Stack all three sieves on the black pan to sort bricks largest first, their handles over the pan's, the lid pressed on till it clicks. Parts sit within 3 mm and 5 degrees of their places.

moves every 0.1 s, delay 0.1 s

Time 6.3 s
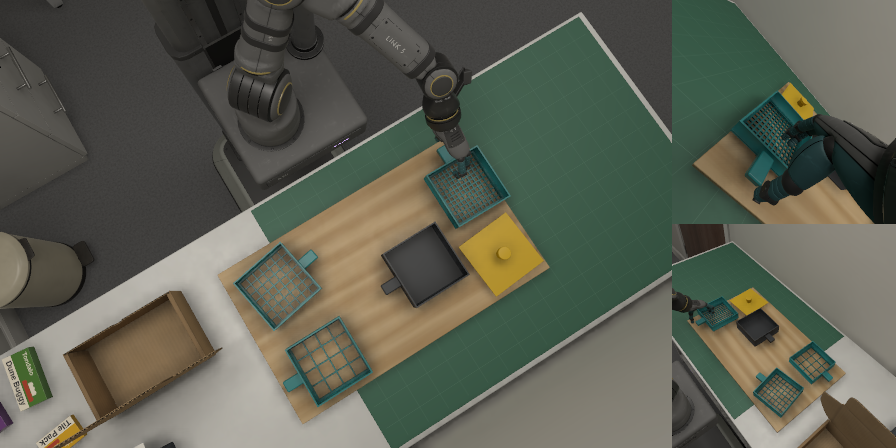C582 R557745324500600500552500414069t513498605i518580605m503580605e478657366

hold
R500505499t500502500i500497500m500497500
R500510500t500504500i500495500m500495500
R500514500i500495500m500495500
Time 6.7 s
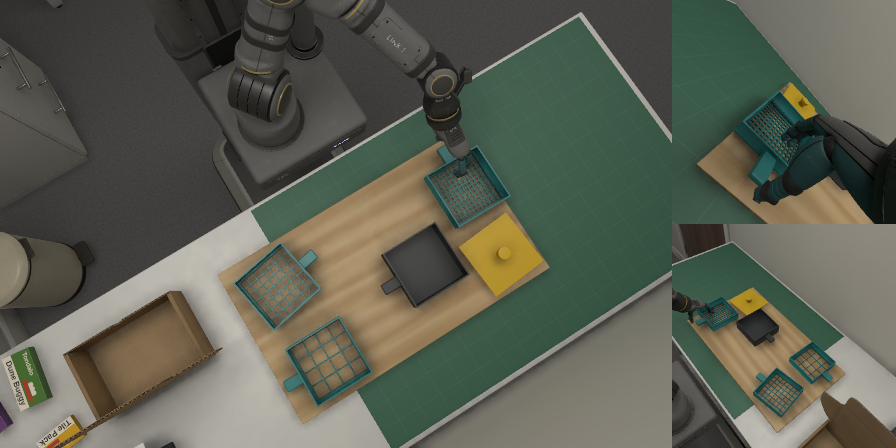C582 R558746325500600500552500414066t513499605i518579605m504579605e478657366

R500515500t500504500i500495500m500495500
R499513499t500504500i500495500m500495500
R499509499i500495500m500495500
Rt500504500i500495500m500495500
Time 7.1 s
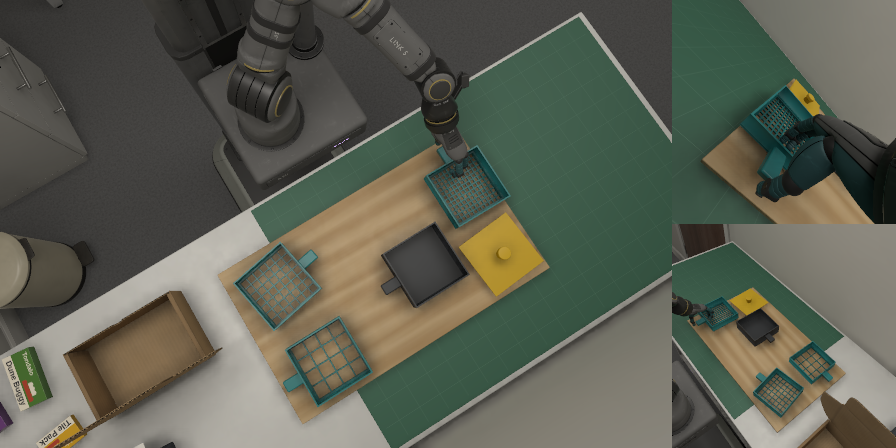C582 R558751325500600500552500414055t513504605i518572605m504572605e481659369

Rt500504500i500495500m500495500
R500500499i500495500m500495500
Rt500504500i500495500m500495500
Rt500504500i500495500m500495500
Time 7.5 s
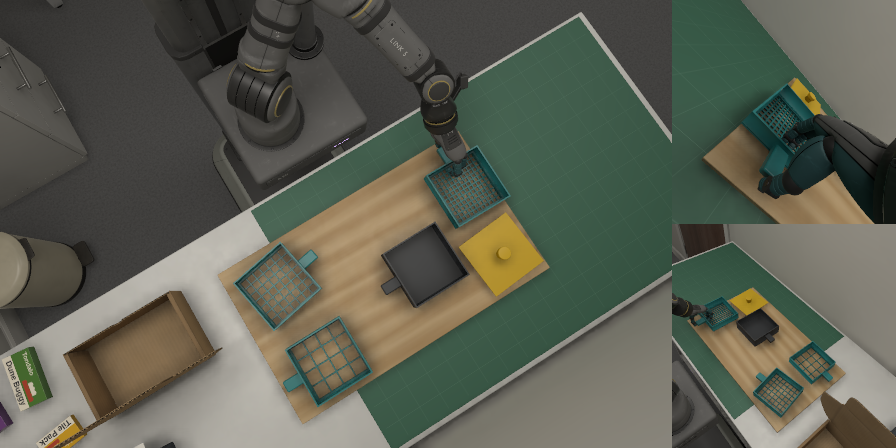C582 R558752325500600500552500414045t513508605i518566605m504566605e482659369

Rt500504500i500495500m500495500
Rt500504500i500495500m500495500
Rt500500499i500499500m500499500
Rt500507499i500497499m500499499
Rt501514498i500493498m500497498
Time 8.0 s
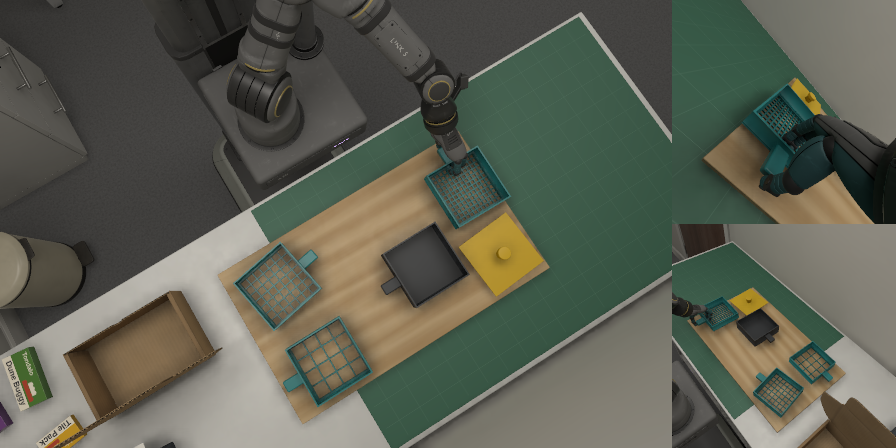C582 R558752325500600500552500414039t513510604i518562606m504562606e482660369

Rt501518498i500490498m500495499
R499498499m500495499
R499490499500499499500i499489498m500493499
R498482497500498499500t501516497
R495477493500495499500e480487479
